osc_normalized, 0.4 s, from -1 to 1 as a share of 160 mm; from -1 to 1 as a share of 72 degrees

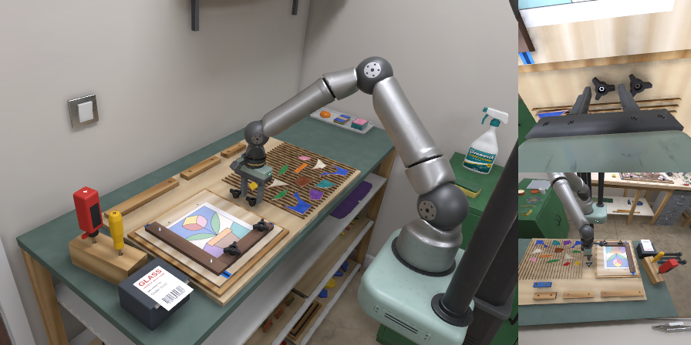R 568 62 49, -1 0 -100, 100 1 -1, 50. Base. Camera -21 929 762, 47 -72 -51, -80 -59 8

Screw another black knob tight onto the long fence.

[0.003, 0.002, -0.042, 0.000, 0.000, 0.000, 0.09, 0.000, 0.000, 0.000]
